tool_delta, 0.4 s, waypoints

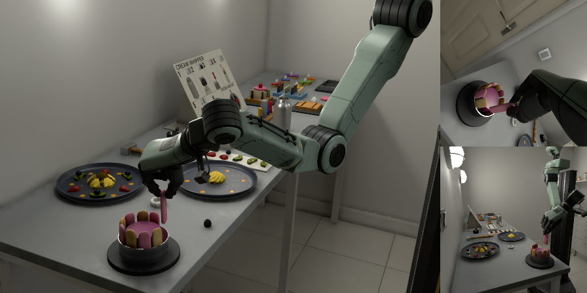R -110 500 1003, 0 90 43, -97 -10 21, 0, tips 19 45 149, 21 69 151, 8 54 78, -13 50 69. Base. Camera 672, 1 36 93, 100 -3 0

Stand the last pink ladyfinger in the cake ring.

R513497530498501502500t501508498i501492498r500500500 B500500500
